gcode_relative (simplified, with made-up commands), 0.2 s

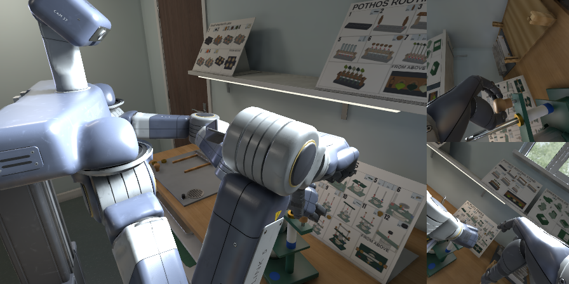R 380 -350 440, 36 24 -90, 84 34 43, 96, tips 15 -12 123, 24 105 124, 7 106 126, -10 40 66, -21 39 60. L 484 -220 267, 60 42 -69, -54 84 4, 27, tips 15 -26 124, 23 -68 125, 7 -68 125, -10 -43 56, -22 -42 51. Base. Camera 83 -641 675, 36 86 -37, 91 -40 -6

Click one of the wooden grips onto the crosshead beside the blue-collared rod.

T1 G91 G1 X0.0 Y0.0 Z0.0 A0.0 B0.0 C0.0 S95.9
T2 G91 G1 X0.5 Y0.0 Z-1.5 A0.0 B-0.4 C0.0 S12.0
